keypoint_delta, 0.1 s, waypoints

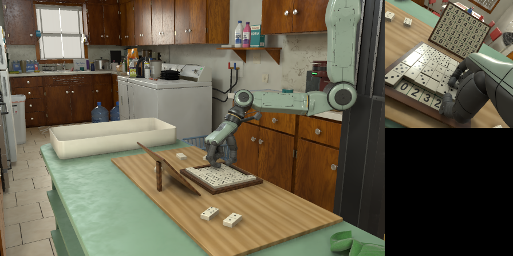R 108 412 1183, 8 99 -15, -89 0 -47, 10, tips 22 35 129, 24 75 131, 8 54 75, -13 51 68. Camera 446, 0 22 98, 100 0 0

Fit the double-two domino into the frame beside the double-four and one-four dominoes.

R500491499504500504496501500t500498500i500501500m500500501r500500500
